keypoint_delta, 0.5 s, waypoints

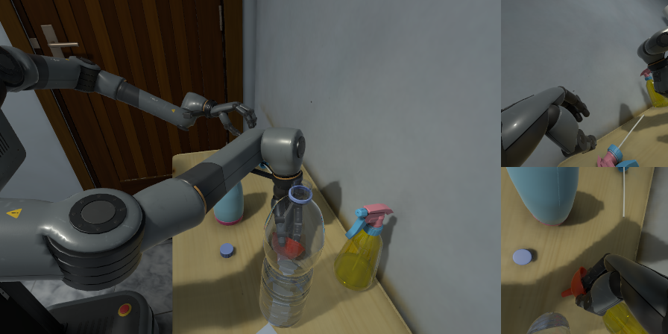R 81 498 388, -2 71 -71, 27 68 68, 2, tips 17 34 124, 24 53 125, 6 53 124, -13 53 122. L -13 441 795, 64 62 -46, -69 72 3, 36, tips 17 -20 123, 26 -73 125, 6 -73 124, -15 -73 121. Camera 1302, 1 60 80, 100 -1 0

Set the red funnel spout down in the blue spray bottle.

R490454500508512512505505507t501516495i499489496m500497499r500497499 L500500500497503500503497500t500500500i500500500m500500500r500500500
